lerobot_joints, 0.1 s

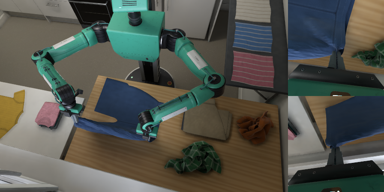R joints 97 43 -81 99 79 -90 54, 670 -216 1030, 38 0 -93, -1 100 0, 2. L joints 104 38 -105 95 90 -77 56, 662 193 926, 20 0 -98, 1 100 0, 3. Torso joints 539. Base. Camera 877 324 1984, -40 -18 -90, -23 97 -9
{"right_j1.pos": 97.0, "right_j2.pos": 42.9, "right_j3.pos": -80.7, "right_j4.pos": 98.7, "right_j5.pos": 78.7, "right_j6.pos": -90.2, "right_j7.pos": 54.5, "right_grip.pos": 2, "left_j1.pos": 104.0, "left_j2.pos": 38.3, "left_j3.pos": -104.6, "left_j4.pos": 95.2, "left_j5.pos": 90.3, "left_j6.pos": -76.6, "left_j7.pos": 56.4, "left_grip.pos": 2, "t1.pos": 538.8, "forward.pos": 0.0, "left.pos": 0.0, "turn_left.pos": 0.0}

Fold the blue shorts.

{"right_j1.pos": 97.0, "right_j2.pos": 43.0, "right_j3.pos": -80.7, "right_j4.pos": 98.9, "right_j5.pos": 78.7, "right_j6.pos": -90.2, "right_j7.pos": 54.6, "right_grip.pos": 0, "left_j1.pos": 104.0, "left_j2.pos": 38.3, "left_j3.pos": -104.6, "left_j4.pos": 95.4, "left_j5.pos": 90.3, "left_j6.pos": -76.6, "left_j7.pos": 56.5, "left_grip.pos": 0, "t1.pos": 538.8, "forward.pos": -2.3, "left.pos": 0.0, "turn_left.pos": 0.0}
